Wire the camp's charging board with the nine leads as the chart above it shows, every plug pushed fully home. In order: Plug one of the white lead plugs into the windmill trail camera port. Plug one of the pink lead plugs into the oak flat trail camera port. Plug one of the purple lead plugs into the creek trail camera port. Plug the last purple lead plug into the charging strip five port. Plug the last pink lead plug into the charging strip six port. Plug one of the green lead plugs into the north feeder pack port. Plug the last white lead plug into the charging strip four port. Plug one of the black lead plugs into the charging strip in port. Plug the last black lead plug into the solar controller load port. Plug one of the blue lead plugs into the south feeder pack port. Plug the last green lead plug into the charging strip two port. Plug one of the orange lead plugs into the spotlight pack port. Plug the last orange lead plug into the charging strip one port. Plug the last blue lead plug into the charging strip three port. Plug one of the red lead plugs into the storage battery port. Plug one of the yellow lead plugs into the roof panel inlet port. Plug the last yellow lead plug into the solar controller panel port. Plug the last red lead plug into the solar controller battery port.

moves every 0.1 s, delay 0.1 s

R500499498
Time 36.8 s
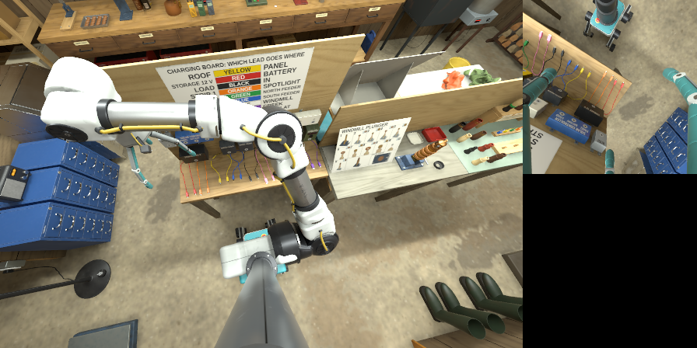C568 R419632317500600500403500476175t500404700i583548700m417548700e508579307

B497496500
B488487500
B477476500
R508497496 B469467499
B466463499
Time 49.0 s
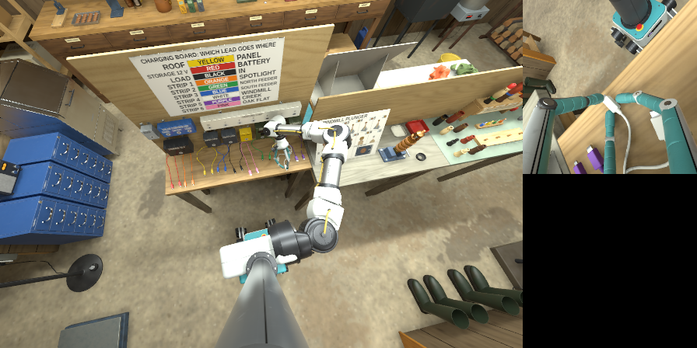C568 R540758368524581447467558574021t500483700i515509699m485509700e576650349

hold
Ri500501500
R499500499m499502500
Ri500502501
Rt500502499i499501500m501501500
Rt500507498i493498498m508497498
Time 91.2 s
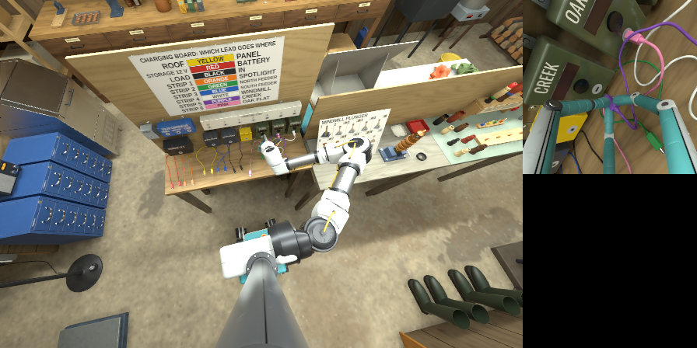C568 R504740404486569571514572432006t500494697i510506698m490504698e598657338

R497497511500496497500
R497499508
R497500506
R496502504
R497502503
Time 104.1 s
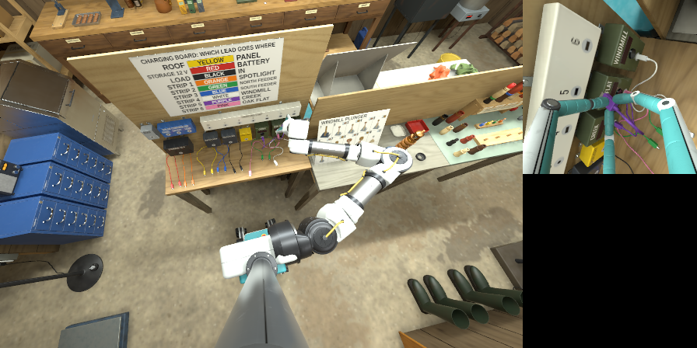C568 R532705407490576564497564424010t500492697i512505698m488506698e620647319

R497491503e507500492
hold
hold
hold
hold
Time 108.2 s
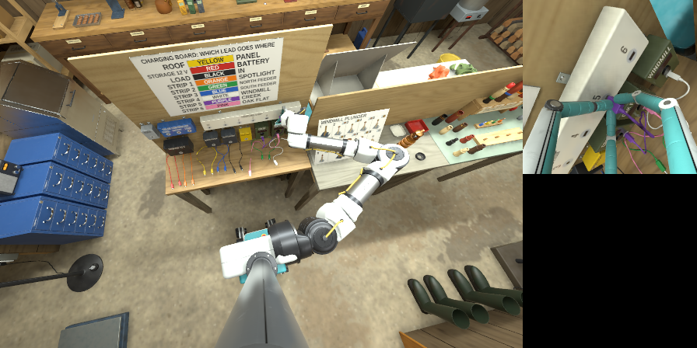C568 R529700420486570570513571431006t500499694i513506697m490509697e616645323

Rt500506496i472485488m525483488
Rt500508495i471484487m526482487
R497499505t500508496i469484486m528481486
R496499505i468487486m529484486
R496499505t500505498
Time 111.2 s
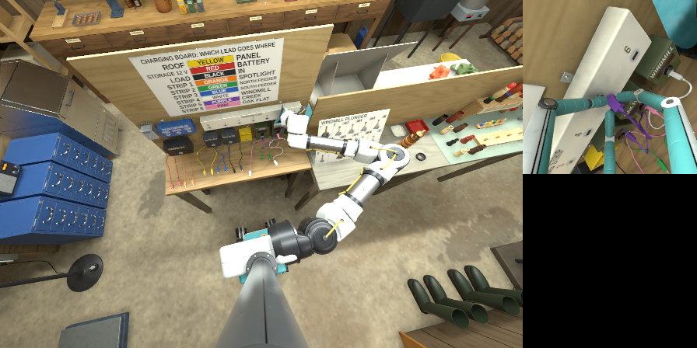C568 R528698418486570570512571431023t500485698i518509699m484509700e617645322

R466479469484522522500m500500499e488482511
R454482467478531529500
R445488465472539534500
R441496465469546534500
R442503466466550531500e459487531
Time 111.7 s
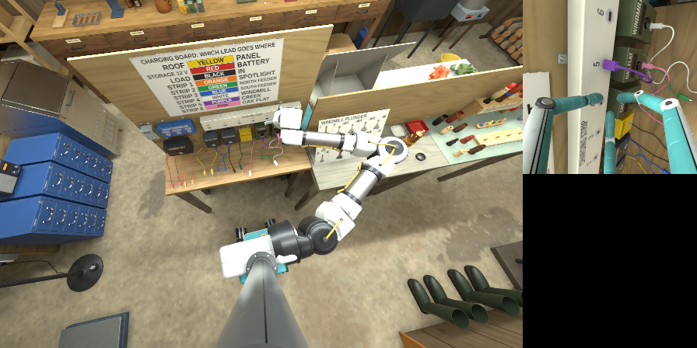C568 R513692405483581556461546420025t500481700i516510700m484510699e607638330

R448513466465553526500e458489529
R454522467465555521500e458494527
R462533468465557515500e459499525
R469543469465559509500
R474553471466560503500
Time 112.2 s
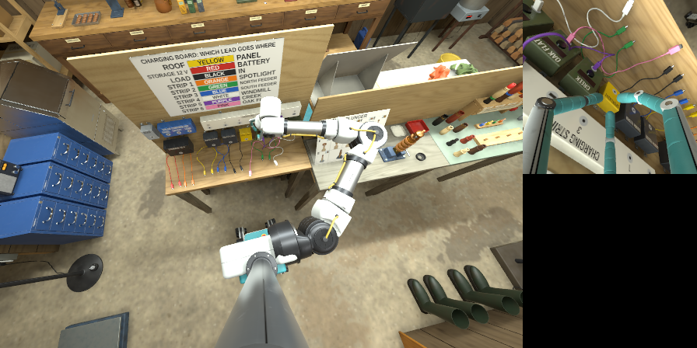C568 R494701390484595525407494465025t500481700i516510700m484510699e590635342

R479560471467560497500
R482564472469560491500e453522522
R485566472471560486500e451523520
R485565472474560482500e449525518
R486565472476558478500e447529515
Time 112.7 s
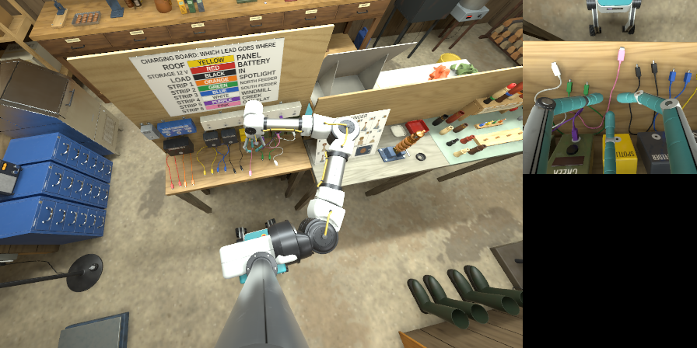C568 R488724378496600492408500540025t500481700i516510700m484510699e575641349

R486559474479553476500
R488552477482546476500
R490540482487536479500
R493528487491526484500
R496517491495516490500
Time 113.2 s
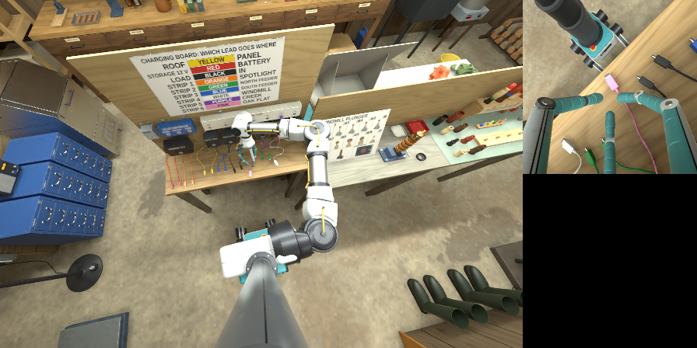C568 R484747365511591459466542584025t500481700i516510700m484510699e553653353

hold
hold
hold
hold
R498504495498505499500
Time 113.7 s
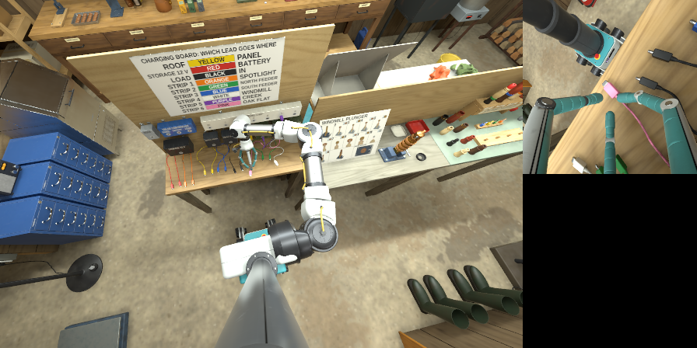C568 R484750364512588455477547585025t500481700i516510700m484510699e551655354

R498508491496510499500
R498512487494514499500
R498513486493515499500
R499515489495511499500e502511499
R499515493
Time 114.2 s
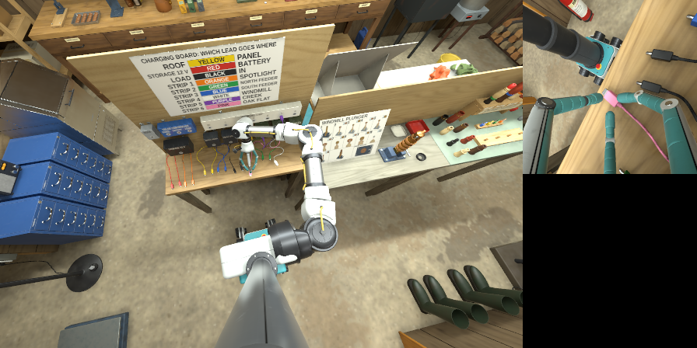C568 R483754360506585448490552585025t500481700i516510700m484510699e552658354

R499512496
R499508498500501500500t500503500i497498500m501499501
Rt500503499i497497499m502498500
Rt500509497i489494496m510494497
Rt500515495i481489493m519490493
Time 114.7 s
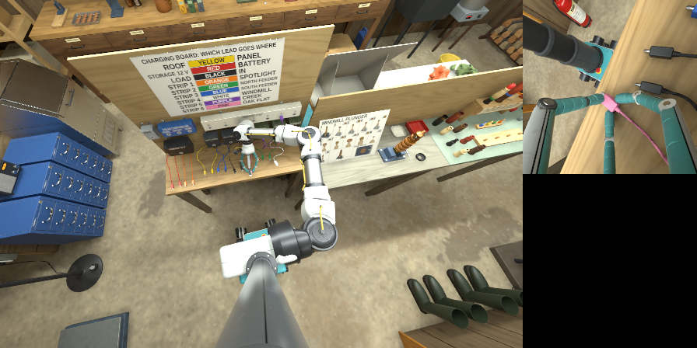C568 R483759359504584446493554584018t500485699i513507699m486507699e552661353

Rt500518494i476487490m524487490
Rt500511497i481491493m519491493
Rt500507498i483494494m517495494
Rt500503499i486497495m513497495
Rt500500501i489499497m510499497
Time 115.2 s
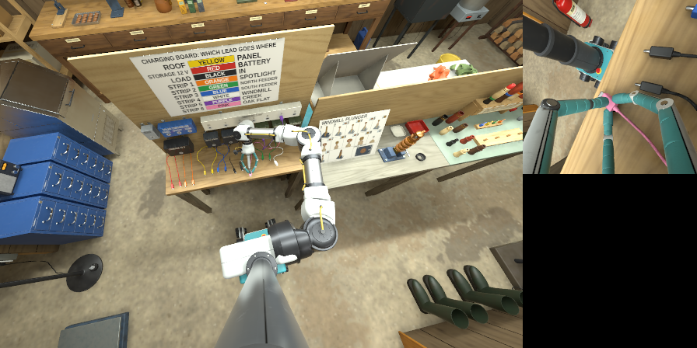C568 R483759359504584446493554584010t500492697i512504699m487504698e552661354

R499500498500496500500t500499501i491500498m508501498
R498500497500490500500t500498501i492500498
R497501495499482499500t500497501i493501498m507502498
R496500494498475499500t500496502i495501499m505502499
R495500493497470498500t500496501i496501498m504502499
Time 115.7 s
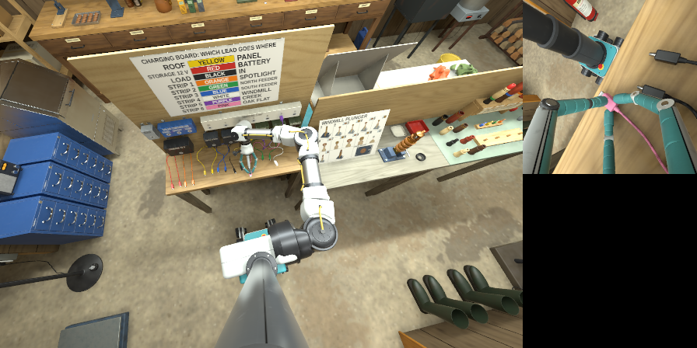C568 R482759358511584447484555582014t500489698i512506699m486506699e549662354

R494500494495469498500t500499500i493499498m507500498e456506497
R494500494494473497500t500501499i496498498m505499498
R495500495495479497500t500505498i492496497m509496497
R497499496497487498500t500510497i485492495m515493495
R499499498t500513496i480490492m520491492
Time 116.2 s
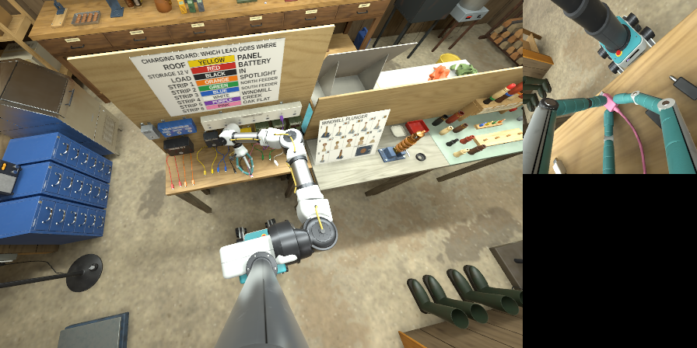C568 R483759357532580449458560567013t500490697i512505698m486505698e534664352

Rt500508497i481492493m519492493
Rt500504499i485495495m515495495
Rt500500501i489498497m511499497
R500499499t500497501i493500498m507501498
Rt500495502i494501499m505502499
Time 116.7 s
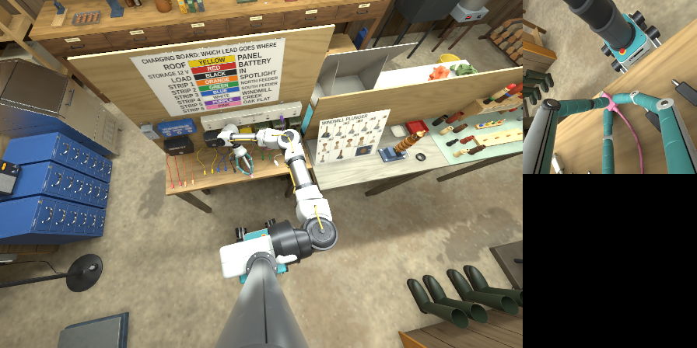C568 R483759357534579449455561565010t500492697i512504699m487504699e532665352

R500499498t500495502i496502499m504503499
R500497498t500498501i496500499m503501499
R500495498t500503499i493497498m507498498
R500492499t500509496i485492494m515493494
R500490499t500508497i486493495m515493495
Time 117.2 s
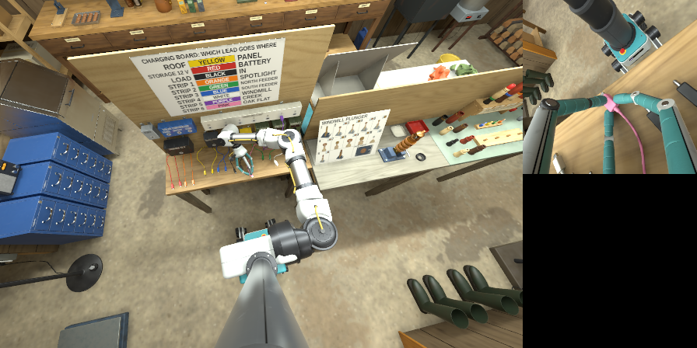C568 R483758357535579450455561565013t500490698i512505699m486506699e532664352

R499489499t500511496i478490491m522490491
R499490499i477491490m523490491
R499492499m523491491
R499493499i477492490
Rm524492490
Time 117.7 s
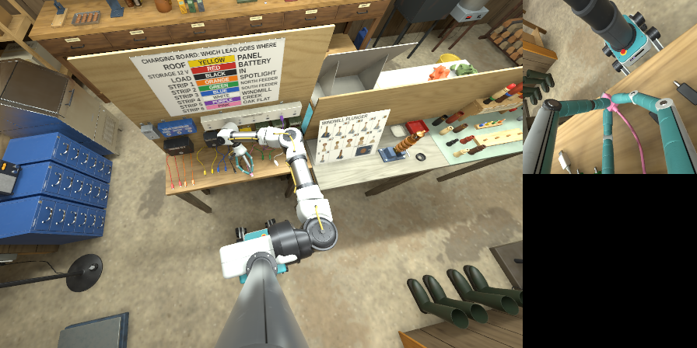C568 R483755357534579450455561566008t500495696i511503698m487504698e533662353

Rt500507497
R500498498i476492489m524493490
hold
hold
Rt500506498i475493490m525493490
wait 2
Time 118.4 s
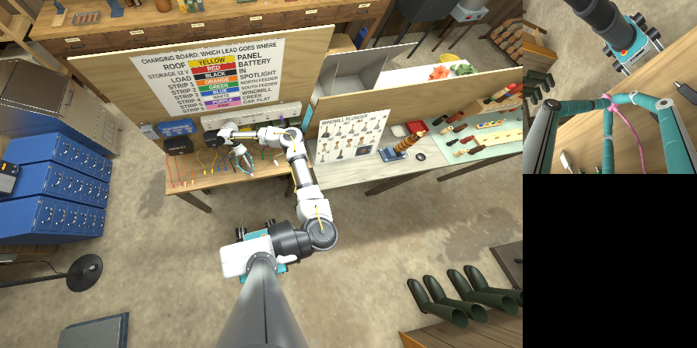C568 R483754357534579450455561565007t500495695i511503698m487504698e534662353

R504493498500497502500
R510486498500493504500i475493489m525494490
R520475497501485508500
R530465496501478512500t500505498i474494489m526494490
R539453496502470515500e560462501
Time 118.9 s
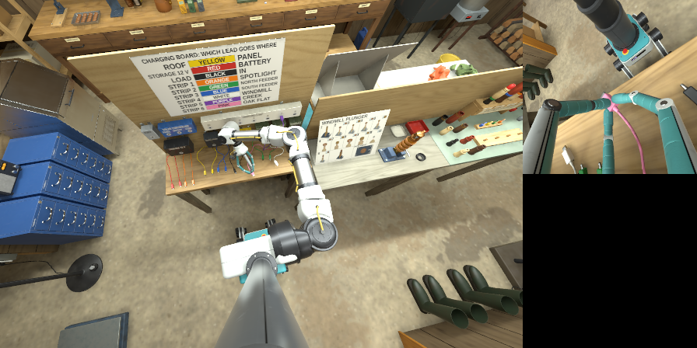C568 R486751357535581452449559562007t500495695i511503698m487505698e539659353

R546445496502464516500
R550440496503459516500t500505499m526494490
R552439498503457514500i474495490
R552438501504456512500
R551438505505455509500i474495489e563460476
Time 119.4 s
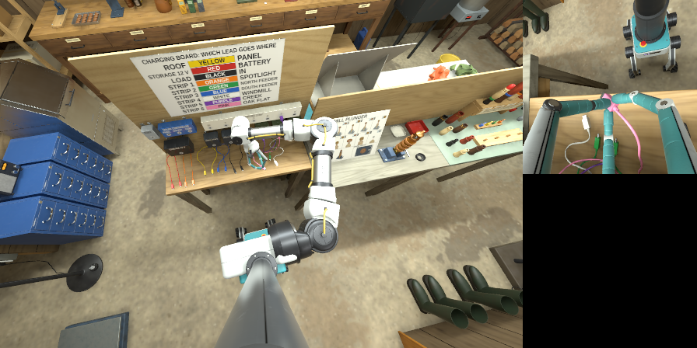C568 R504731357535590473414542530007t500495696i511504698m487505698e564644352

R550439510507454507500t500504499e559457471
R550442515508453505500e561464466
R549446522509451503500t500503499e562479464
R549451529511449501500i473494489e564493461
R548459538513447499500m527495489e566506458
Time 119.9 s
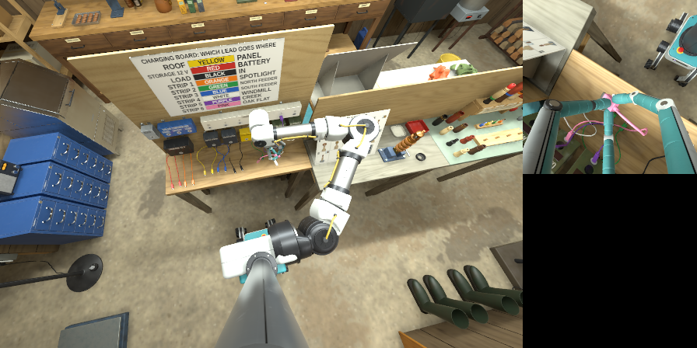C568 R524708365531595504409531474007t500496696i511504698m487505698e590629341

R546468545516445498500e567517453
R543479552519443496500t500503499i474495489e567531449
R540490557522443493500m526495490e565541445
R536501560525444491500t500502499
R532509561527447489500i473496489
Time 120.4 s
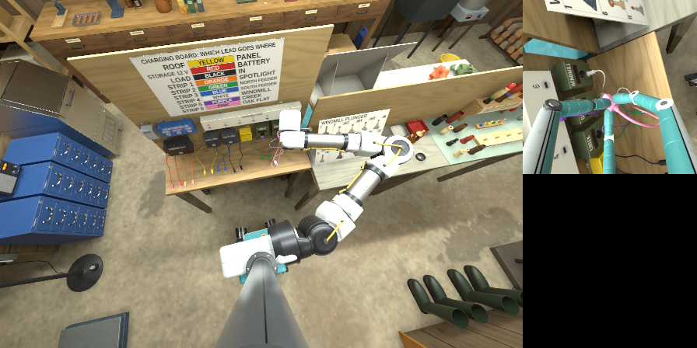C568 R540696387514589543449544426007t500496696i511504698m488506698e615636323

R527513555527454489500
R522514547526462489500t500502500
R515512535521472491500
R509509523516480493500
R503505512t500501500
